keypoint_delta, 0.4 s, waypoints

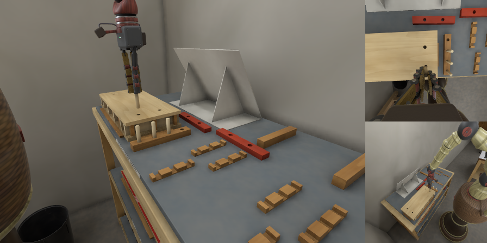R -158 140 638, 0 100 0, 52 0 -86, 9. Base. Camera 321, -1 38 92, 100 3 0

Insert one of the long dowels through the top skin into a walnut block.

R497515500503500497495501510 B499499500
